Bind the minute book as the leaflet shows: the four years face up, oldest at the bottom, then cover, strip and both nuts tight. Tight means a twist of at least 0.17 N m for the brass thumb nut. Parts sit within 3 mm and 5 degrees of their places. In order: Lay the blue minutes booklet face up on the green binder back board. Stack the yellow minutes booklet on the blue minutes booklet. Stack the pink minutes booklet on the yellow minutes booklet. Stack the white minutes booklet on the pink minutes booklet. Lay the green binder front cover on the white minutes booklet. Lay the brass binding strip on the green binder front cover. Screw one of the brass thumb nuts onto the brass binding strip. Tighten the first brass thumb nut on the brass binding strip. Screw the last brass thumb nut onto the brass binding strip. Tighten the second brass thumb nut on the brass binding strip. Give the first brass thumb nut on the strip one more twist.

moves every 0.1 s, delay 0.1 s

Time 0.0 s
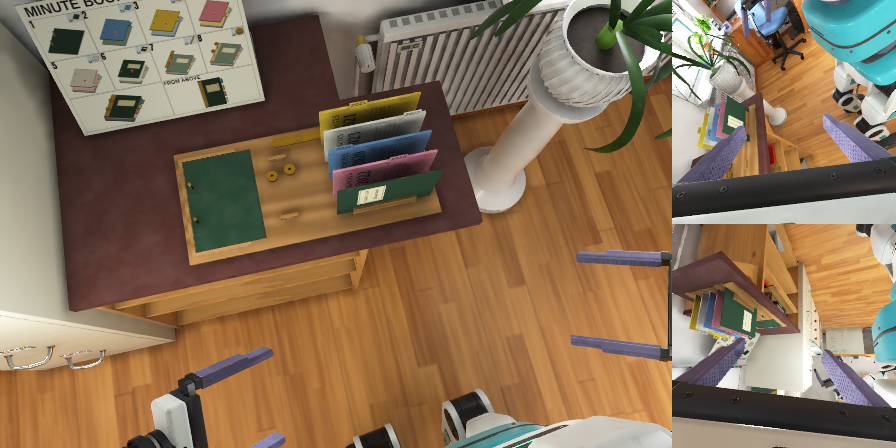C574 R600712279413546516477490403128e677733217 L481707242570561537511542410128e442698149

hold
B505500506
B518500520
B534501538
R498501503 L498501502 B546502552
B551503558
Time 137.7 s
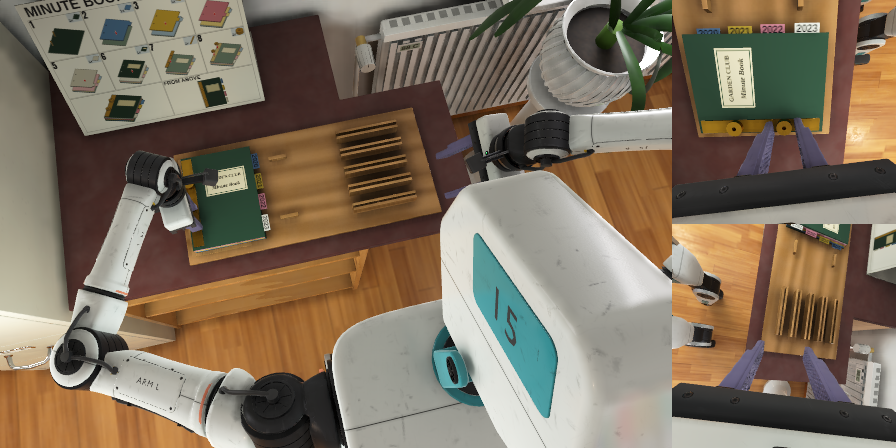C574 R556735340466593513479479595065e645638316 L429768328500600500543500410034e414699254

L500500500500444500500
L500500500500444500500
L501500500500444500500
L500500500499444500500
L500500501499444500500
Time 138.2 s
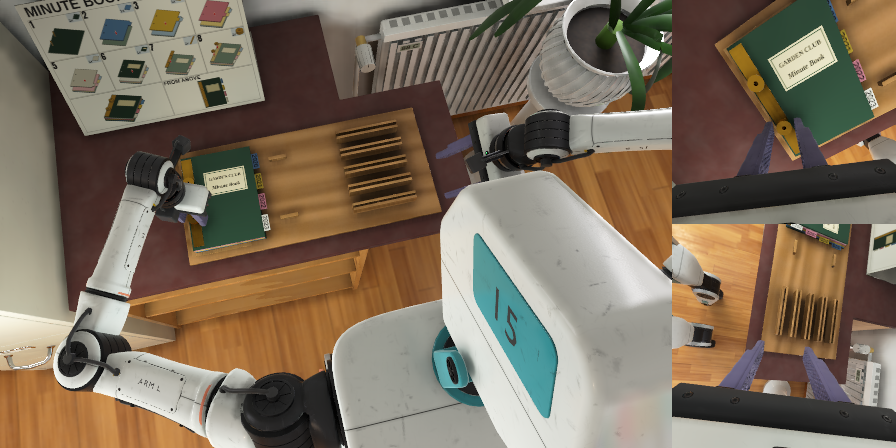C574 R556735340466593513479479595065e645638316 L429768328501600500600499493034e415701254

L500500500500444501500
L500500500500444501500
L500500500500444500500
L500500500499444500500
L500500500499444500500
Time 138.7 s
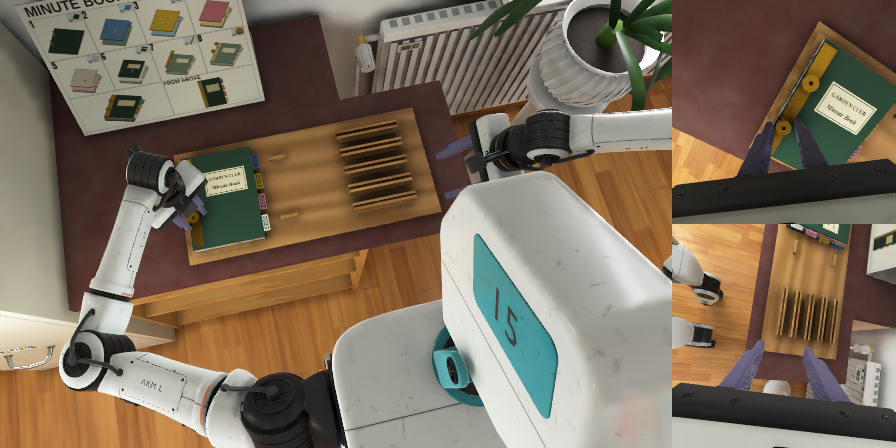C574 R556735340466593513479479595065e645638316 L429768328501600500555499584034e416703254

L500500500500444501500
L500500500500444501500
L500500500500444500500
L500500500499448500466
L500500500499467500500
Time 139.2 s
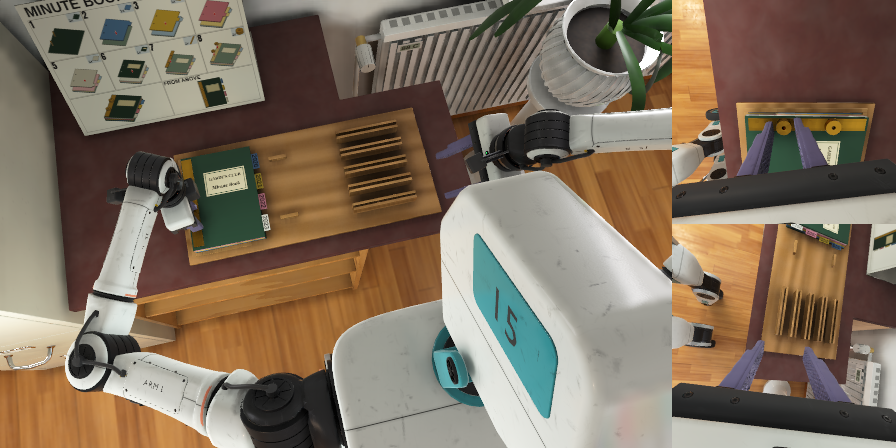C574 R556735340466593513479479595065e645638316 L429768328500600500454500589034e417706254

L500500500
hold
L500500500500500500500
hold
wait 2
L500500500500524500500
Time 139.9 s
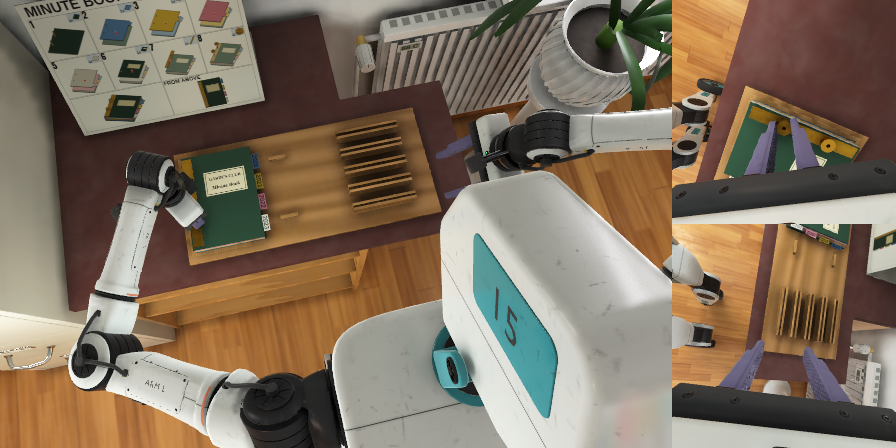C574 R556735340466593513479479595065e645638316 L429768328501600500430501572022e417707254

L500500500500547500500
L500500500501555500500
L500500500501556499500
L500500500500557499500
L500500500500556500500
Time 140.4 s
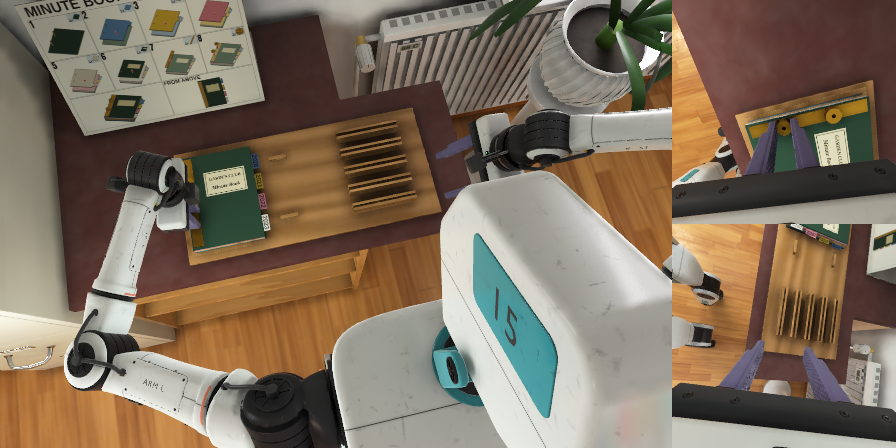C574 R556735340466593513479479595065e645638316 L429768328500600500500500600022e416704254

L500500500501556500500
L500500500501556499500
L500500500500556499500
L500500500500557499500
L500500500501557499500
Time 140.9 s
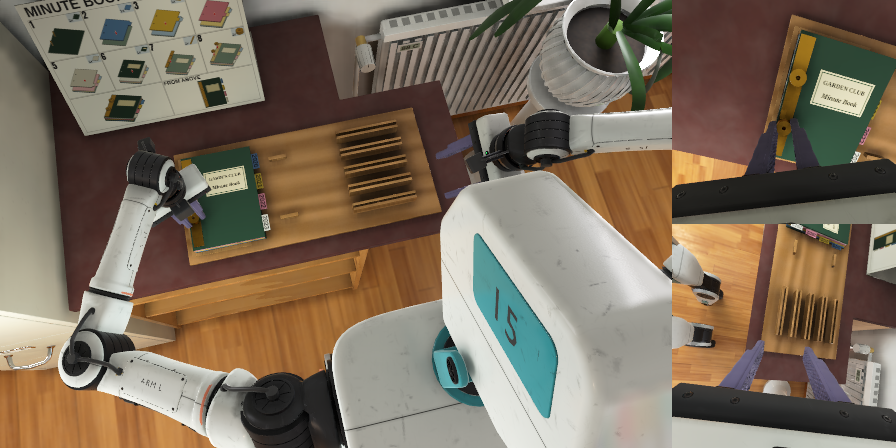C574 R556735340466593513479479595065e645638316 L429768328500600500587500549022e415702254

L500500500500553499500
L500500500500540499500
L500500500500527499500
L500500500500520499500
L500500500500518499500
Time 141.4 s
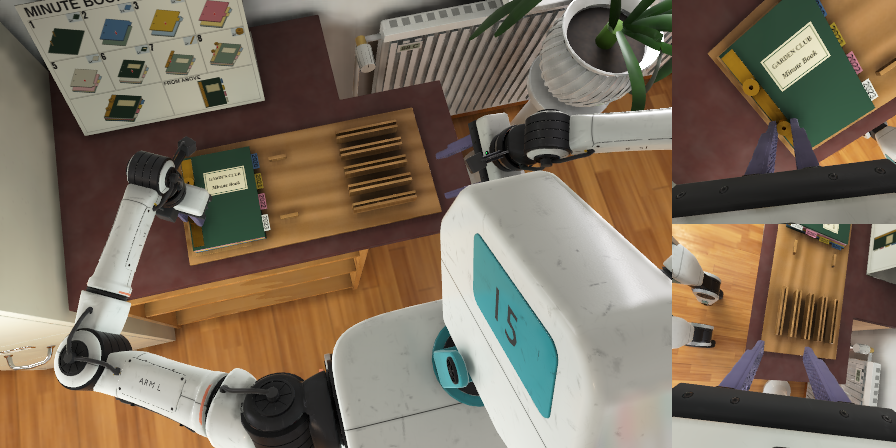C574 R556735340466593513479479595065e645638316 L429768328500600500594500465022e415700254

L500500500500518499500
L500500500500521500500
L500500500500534500500
L500500500500548499500
L500500500500555499500
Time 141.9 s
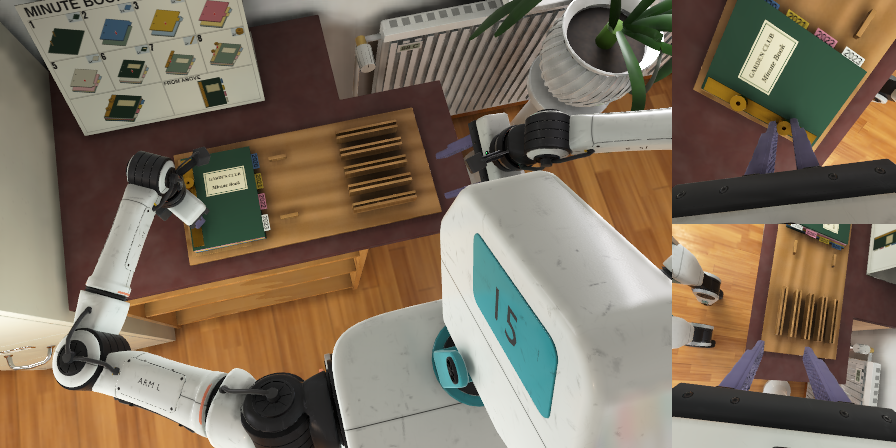C574 R556735340466593513479479595065e645638316 L429768328500600500572500431022e415700254

L500500500500554499500
L500500500500541500500
L500500500500527500500
L500500500500520500500
L500500500500518500500
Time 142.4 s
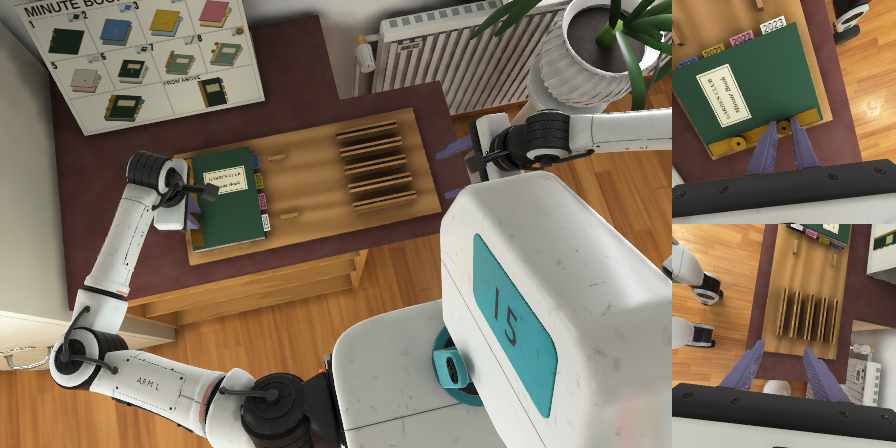C574 R556735340466593513479479595065e645638316 L429768328500600500498500400022e414699254

L500500500500518500500
L500500500500521499500
L500500500500534499500
L500500500500548500500
L500500500501555500500
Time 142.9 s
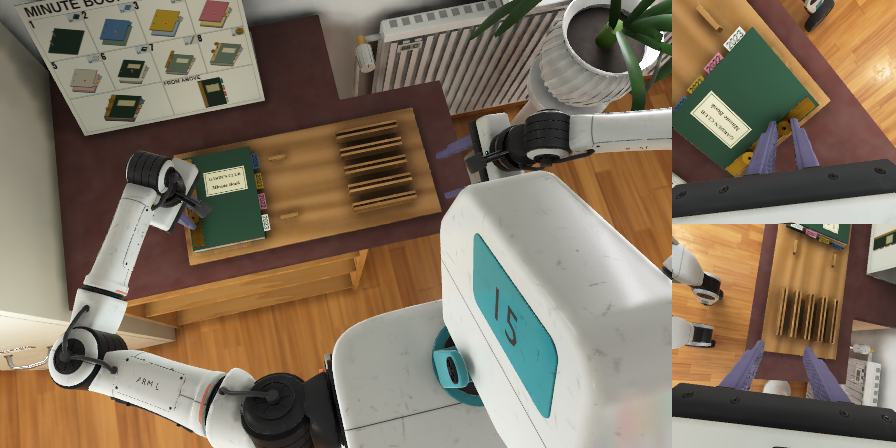C574 R556735340466593513479479595065e645638316 L429768328500600500455500411022e414698254

L500500500501556499500
L500500500500556499500
L500500500500552499512
L500500500500533500500
L500500500500512500500
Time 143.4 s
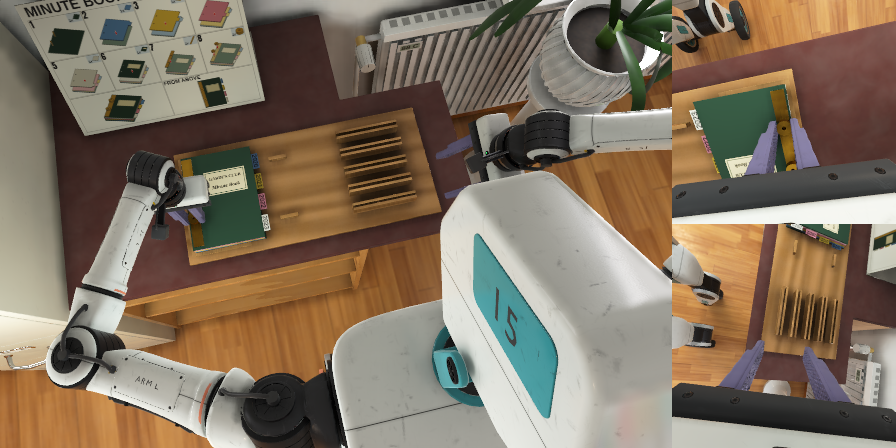C574 R556735340466593513479479595065e645638316 L429768328500600500400500492022e414697255

hold
hold
hold
L500500500500476500500
L500500500500453500500
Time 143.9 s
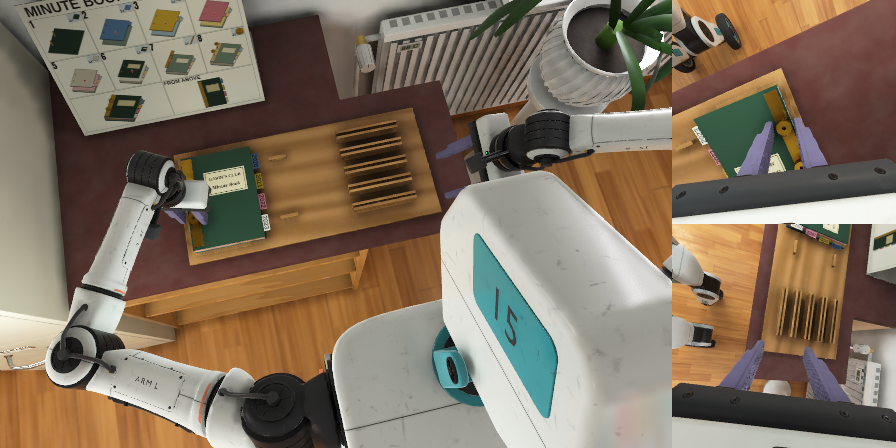C574 R556735340466593513479479595065e645638316 L429768328500600500400500499034e414697255

L500500500500445500500
L500500500500444500500
L500500500500444500500
L500500500500444500500e500499500
L500500500499444500500
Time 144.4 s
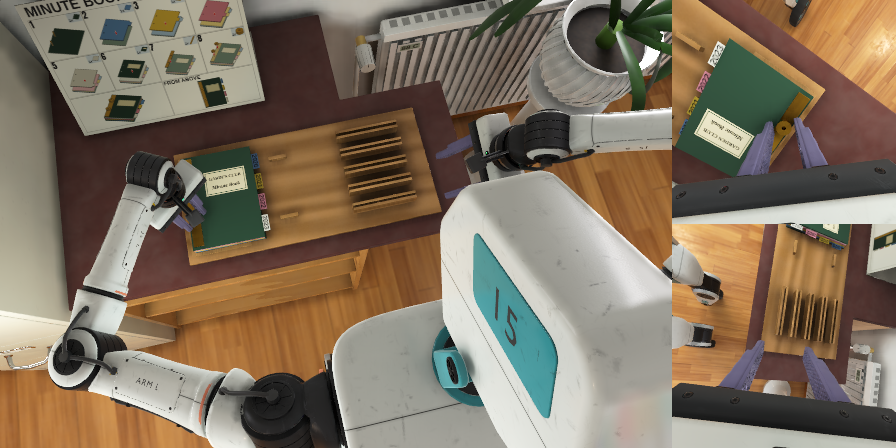C574 R556735340466593513479479595065e645638316 L429768328501600500450500413034e414698254

L500500500499444500500
L500501500500444500500
L500500500500444501500
L500500500500444501500
L501500500500444500500
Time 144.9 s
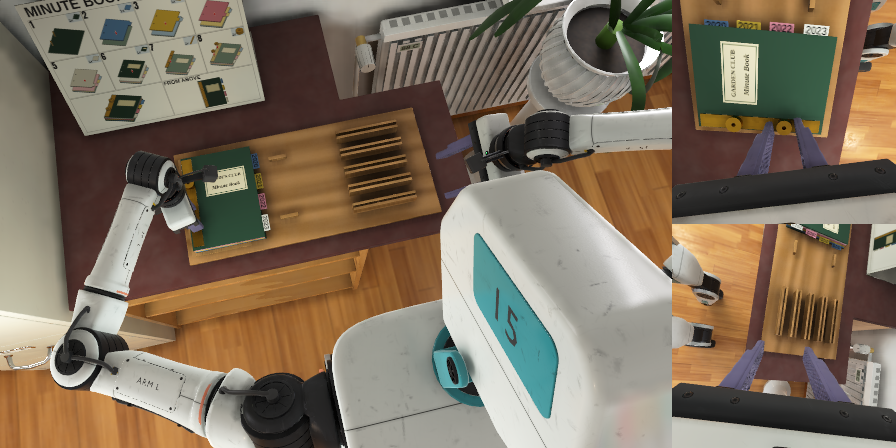C574 R556735340466593513479479595065e645638316 L429768328500600500551500414034e414699254

L500500500500444500500
L500500500499444500500
L500500500500444500500
L500500500500444501500
L500500500500444501500
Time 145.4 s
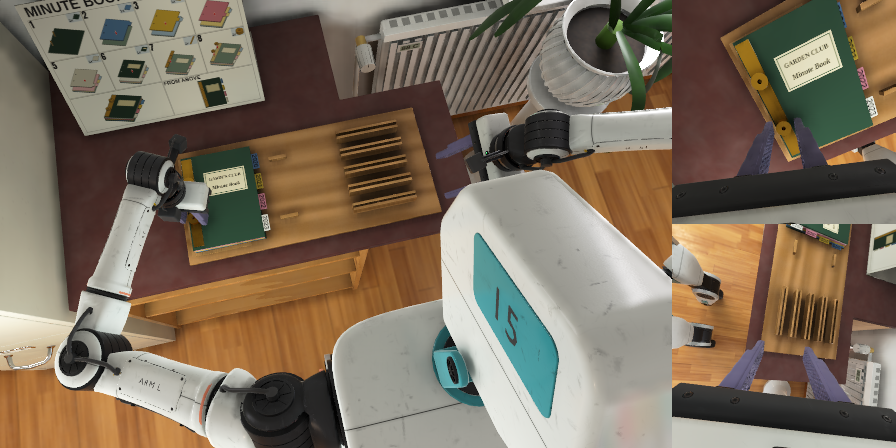C574 R556735340466593513479479595065e645638316 L429768328501600500600499503034e415701254

L500500500500444500500
L500500500500444500500
L500500500499444500500
L500500500499444500500
L500500500500444501500
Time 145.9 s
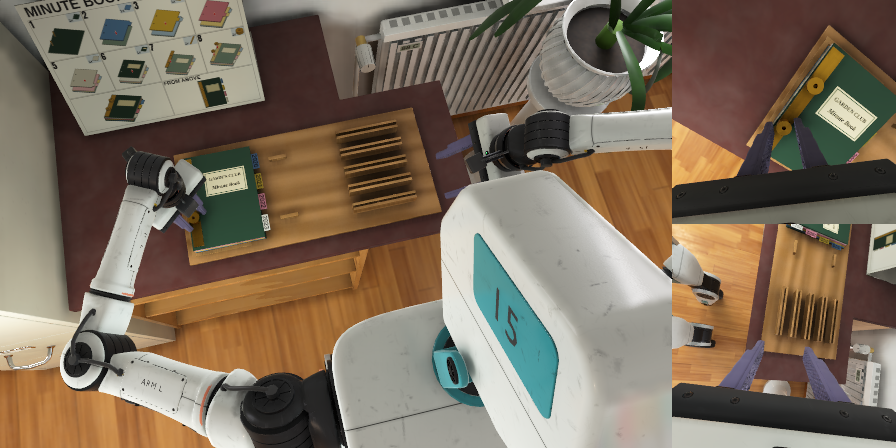C574 R556735340466593513479479595065e645638316 L429768328501600500547500588034e416703254

L500500500500444501500
L500500500500444500500
L500500500500444500500
L500501500499448500466
L500500500499467500500
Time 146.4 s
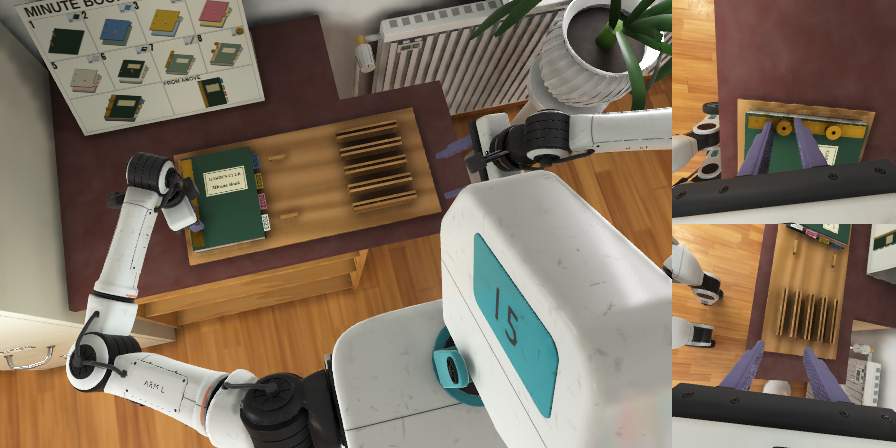C574 R556735340466593513479479595065e645638316 L429768328500600500447500585034e417706254

L500500500500488500500
hold
hold
hold
L500500500500523500500
L500500500500546500500
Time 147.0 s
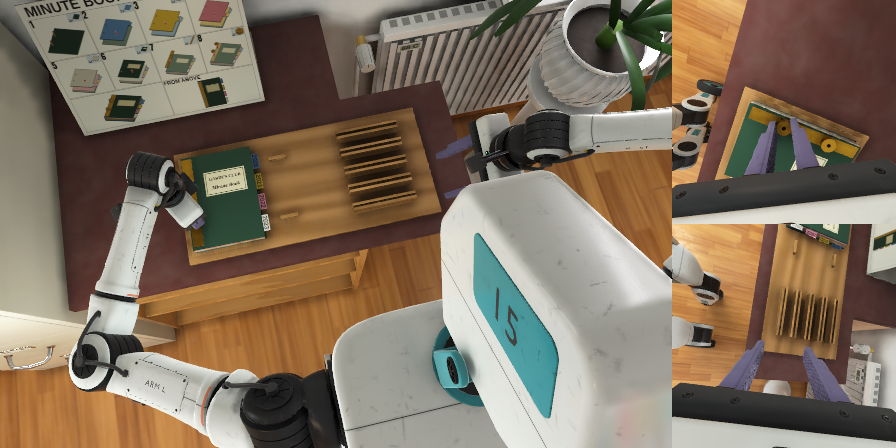C574 R556735340466593513479479595065e645638316 L429768328500600500434500575022e417707254

L500500500500554500500
L500500500500554500500
L500500500500555499500
L500500500500555499500
L500500500501554499500
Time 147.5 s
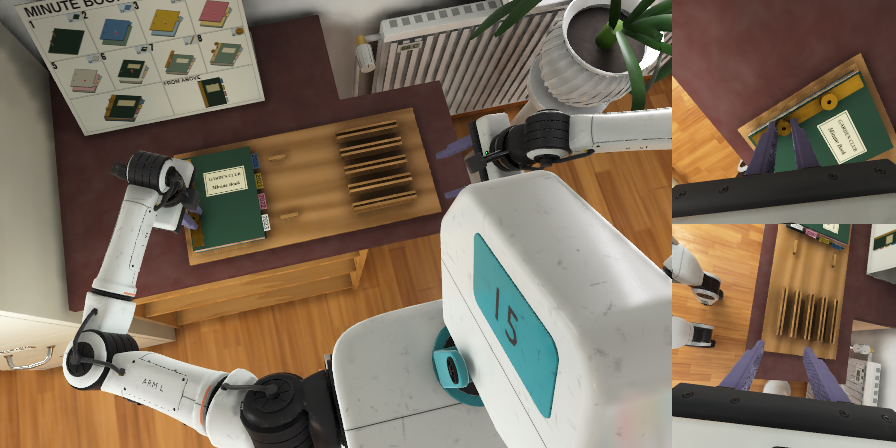C574 R556735340466593513479479595065e645638316 L429768328500600499530500596022e416704254

L500500500501554499500
L500500500501555499500
L500500500501555499500
L500500500500554499500
L500500500500554499500
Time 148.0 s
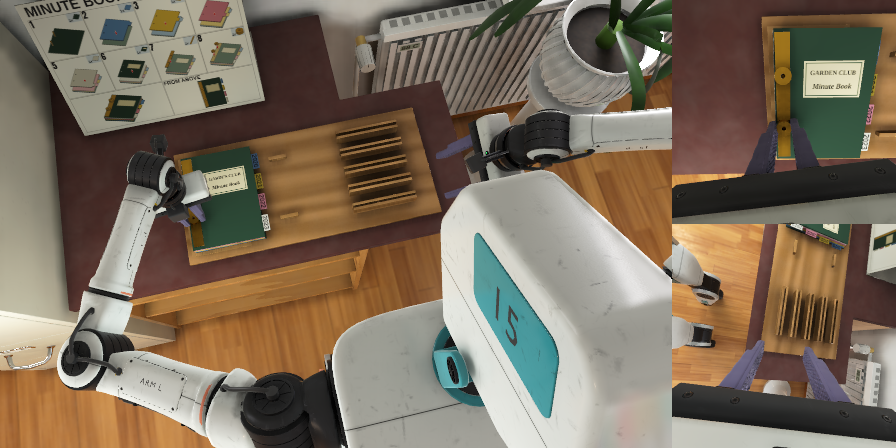C574 R556735340466593513479479595065e645638316 L429768328500600500597500524022e415702254

L500500500500555499500
L500500499500555499500
L500500499500554499500
L500500500500554499500
L500500500500555499500
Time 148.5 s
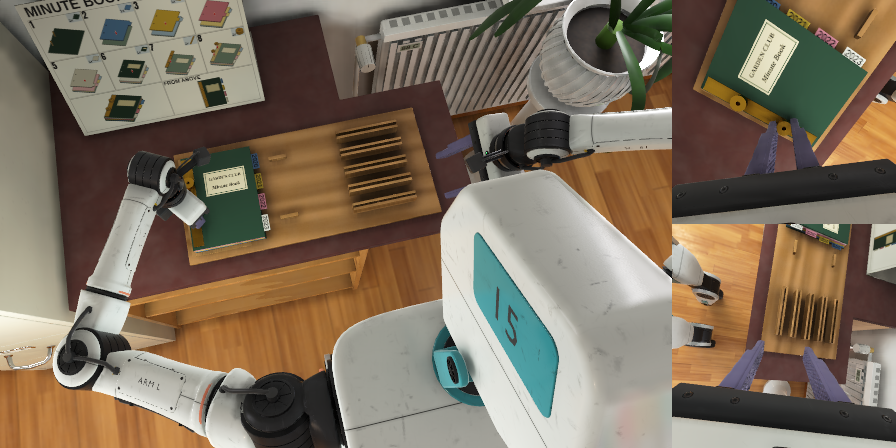C574 R556735340466593513479479595065e645638316 L429768328500600500571500430022e415700254

L500500500500555499500
L500500500500555499500
L500500500500555499500
L500500500500555500500
L500500500500552500500
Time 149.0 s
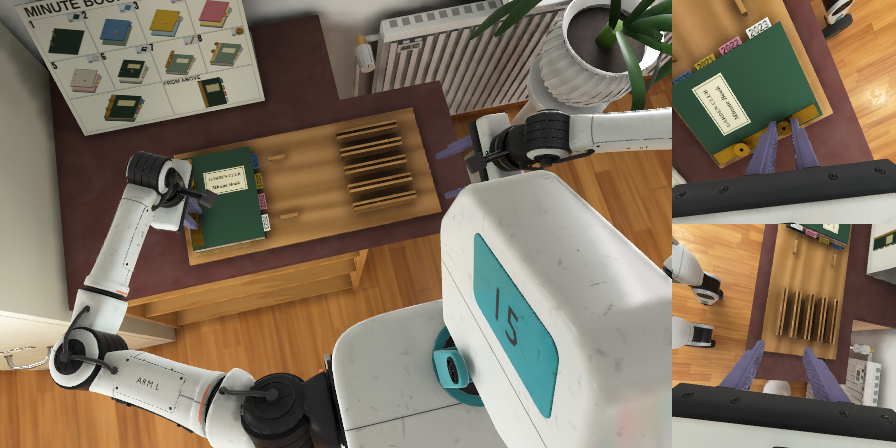C574 R556735340466593513479479595065e645638316 L429768328500600500478500403022e414698254

L500500500500533500500
L500500500500513500500
hold
hold
L500500500500501500512
hold
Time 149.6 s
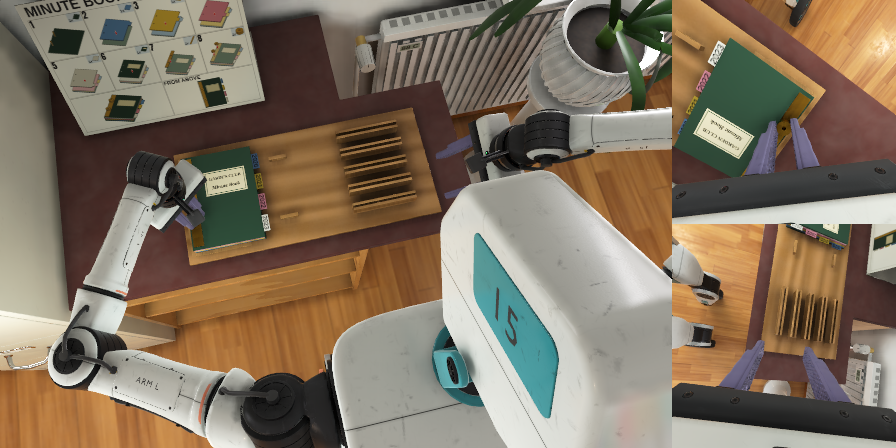C574 R556735340466593513479479595065e645638316 L429768328500600500442500418022e414698254

hold
hold
hold
hold
L500498500500499500500
L500495501500497500500
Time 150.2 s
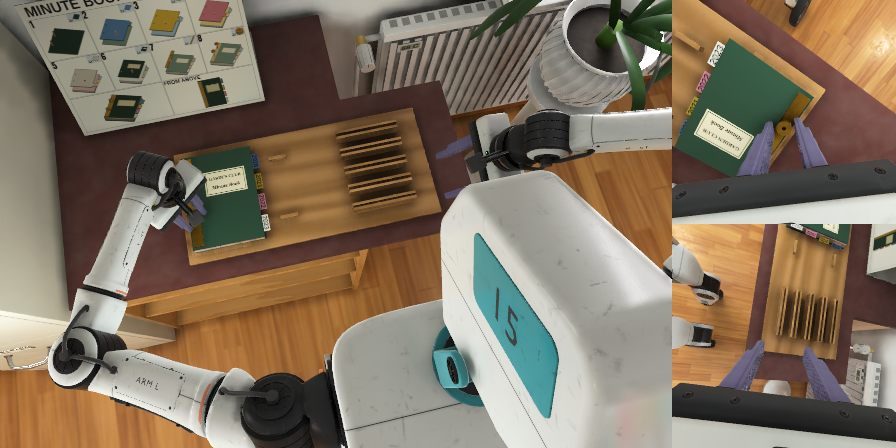C574 R556735340466593513479479595065e645638316 L429768328500600500442500419034e414698254

L499492505500492500500
L498492510500485500500
L496494516500474500500
L495496523500465500500
L494498527500459500500
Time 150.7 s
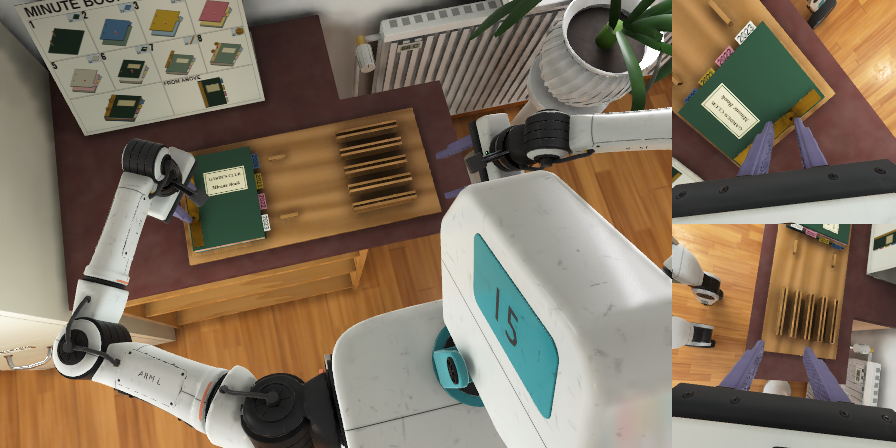C574 R556735340466593513479479595065e645638316 L428765333501600500470500405034e415698258

L494500528500456501500
L495502526500459501500
L496503521500466501500
L497505513501478501500
L498508507501488501500
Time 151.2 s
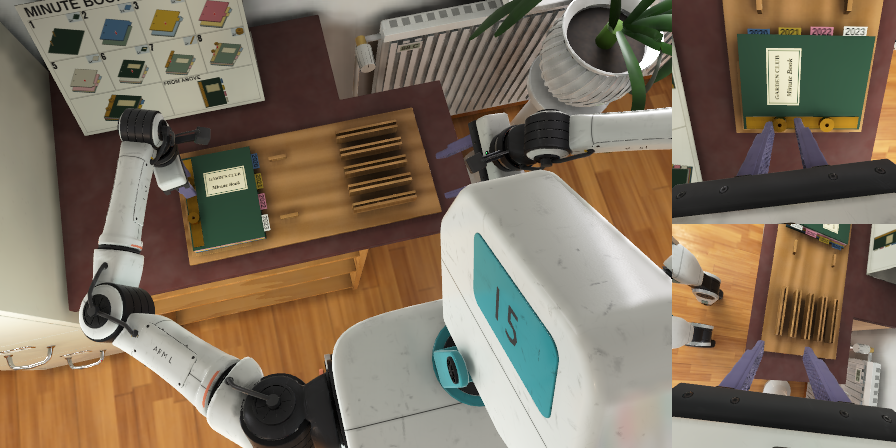C574 R556735340466593513479479595065e645638316 L425765346500600499540499408034e422700271

L499507503501494500500
L500505501500498500466
L500503500
hold
L500500500501500500500
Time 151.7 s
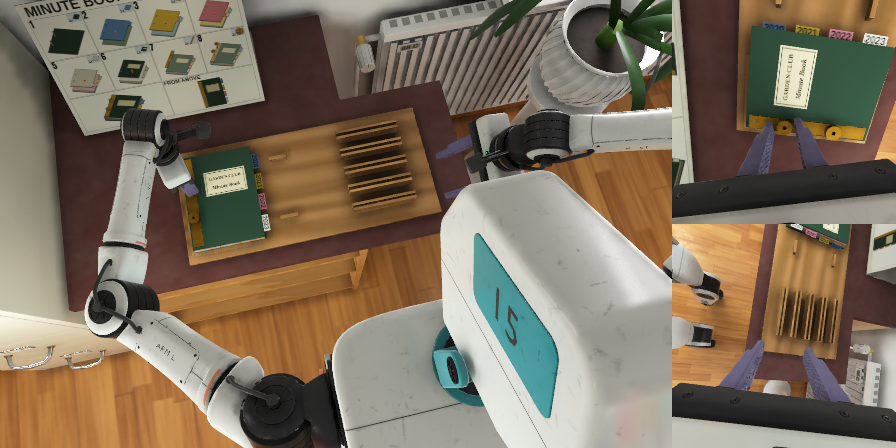C574 R556735340466593513479479595065e645638316 L424768348500600500547500412032e423702273

hold
hold
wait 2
L500500500500515500500
L500500500500530500500
L500500500500536500500
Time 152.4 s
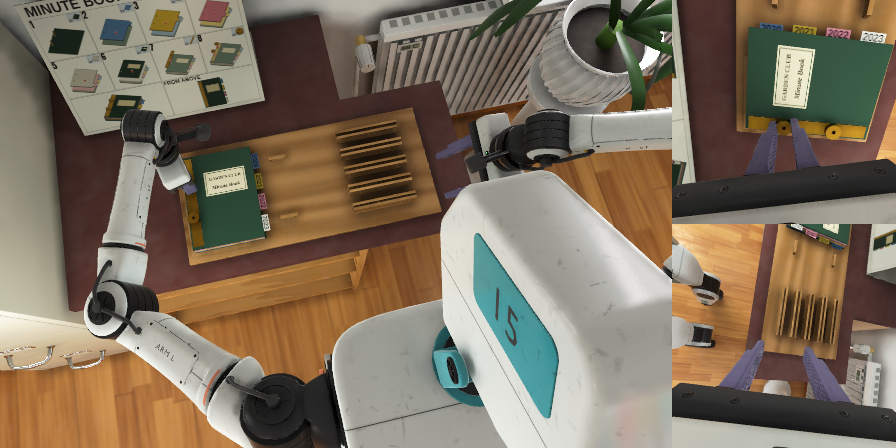C574 R556735340466593513479479595065e645638316 L425768348500600500539500408022e423702272

L500500500500537500500
L500500500500537500500
L500500500500535500500
L500500500500522500500
hold
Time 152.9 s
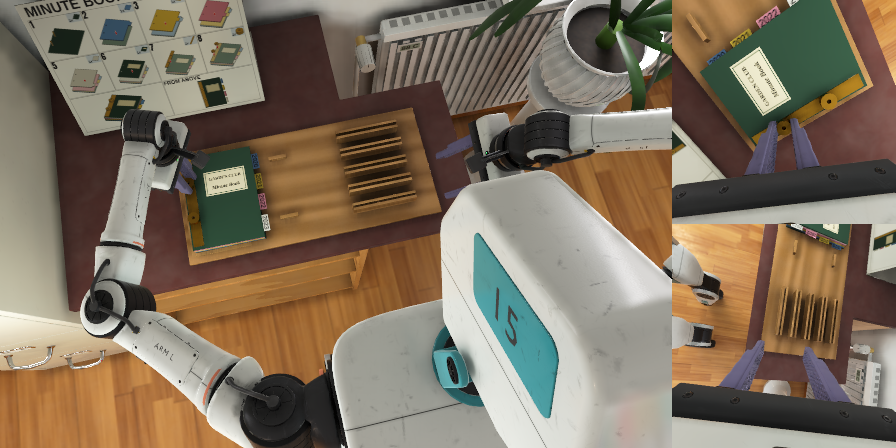C574 R556735340466593513479479595065e645638316 L425768348500600500475500403022e422700272

hold
L500500500500502500512
hold
hold
hold
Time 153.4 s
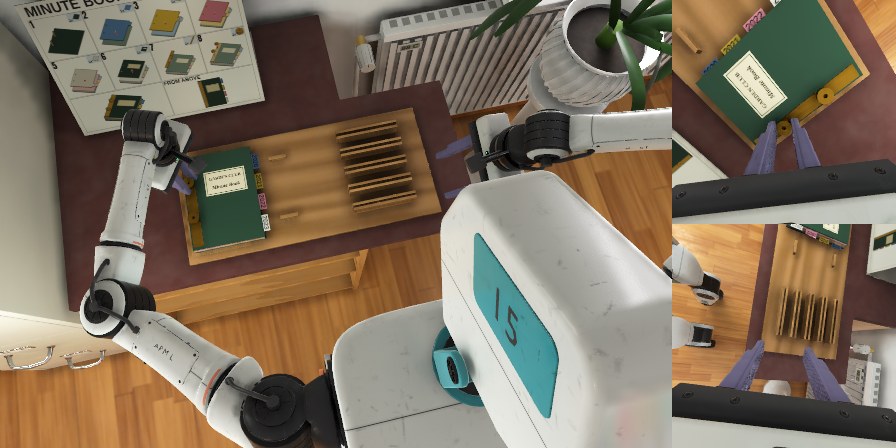C574 R556735340466593513479479595065e645638316 L425768348500600500468500405034e422700272

hold
hold
L500493500
L500484501501500500512
L500471505504500501500
L500461511507500502529
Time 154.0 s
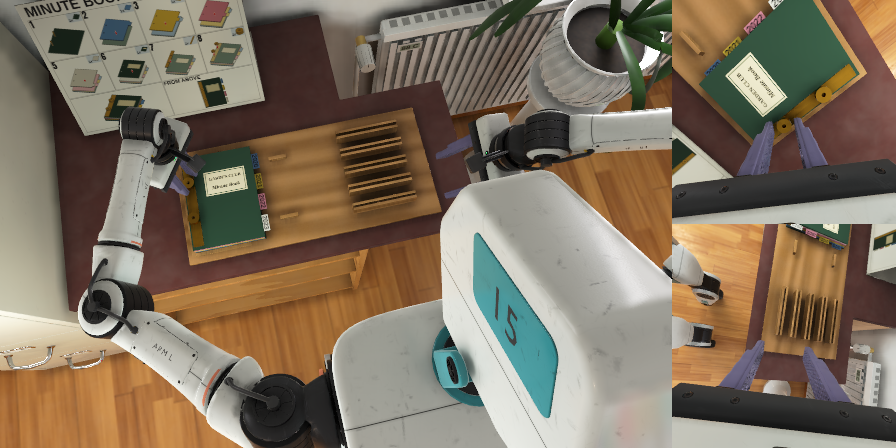C574 R556735340466593513479479595065e645638316 L424765348500600501467501406034e422699272

L500454519512499502500
L500453524516500503511
L500462521514500503500
L500474514510500502500
L500487508
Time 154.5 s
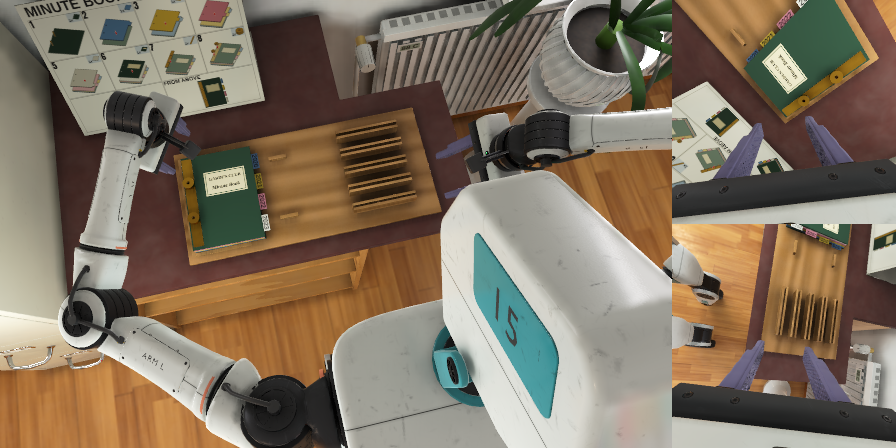C574 R556735339466593513479479595065e645638316 L424742357495597522467519408071e418692269

L500496503502500500500
hold
hold
hold
hold
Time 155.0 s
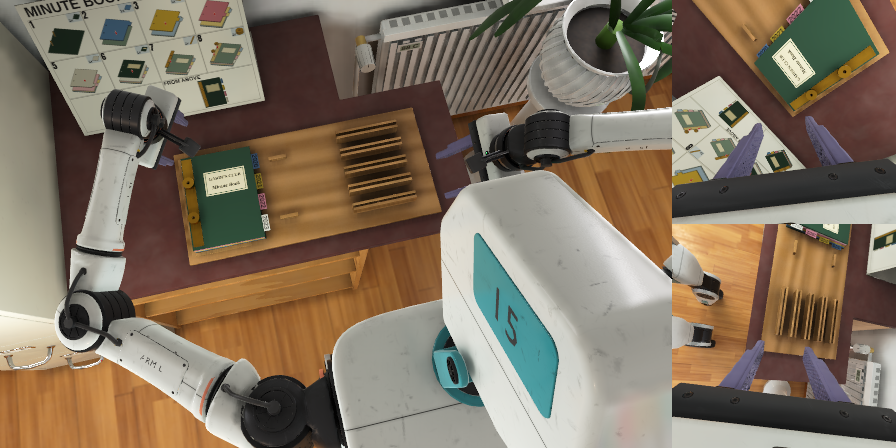C574 R556735340466593513479479595065e645638316 L424739359494596527467524409071e418691268

hold
hold
hold
hold
hold
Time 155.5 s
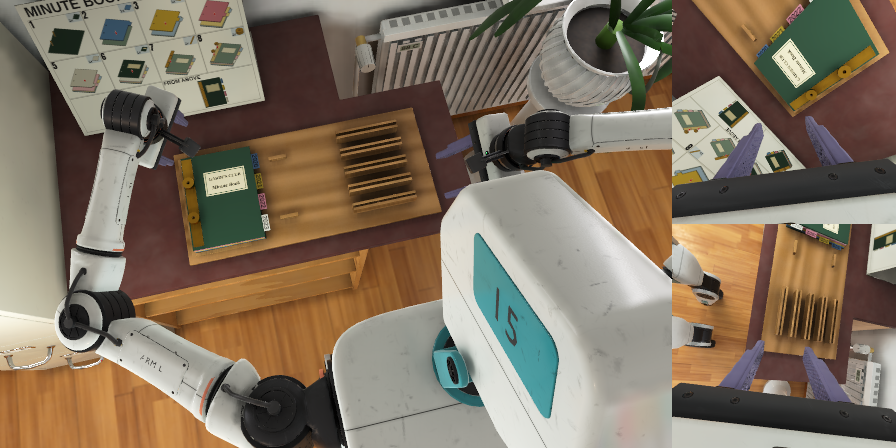C574 R556735340466593513479479595065e645638316 L424739359494596527467524409071e418692268

hold
hold
hold
hold
hold
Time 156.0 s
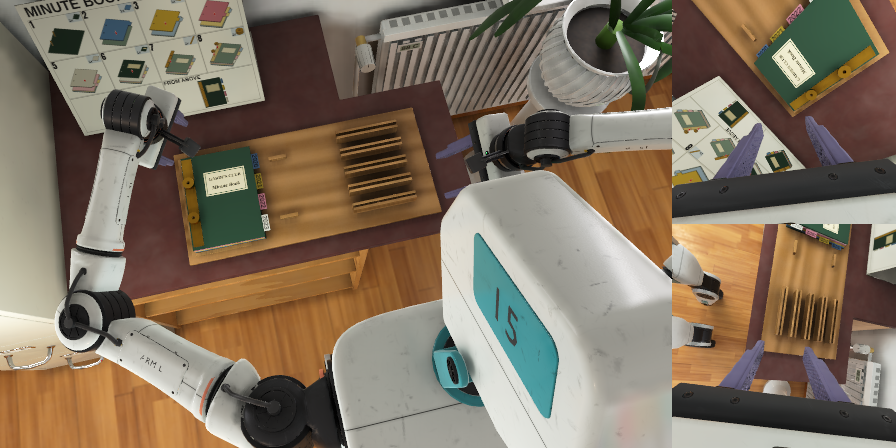C574 R556735340466593513479479595065e645638316 L424739359494596527467524409071e418692268

hold
hold
hold
hold
hold
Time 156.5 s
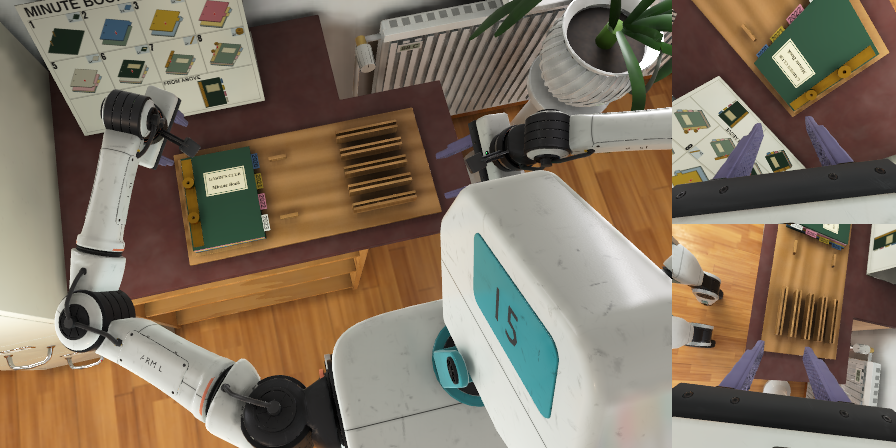C574 R556735340466593513479479595065e645638316 L424739359494596527467524409071e418692268

done
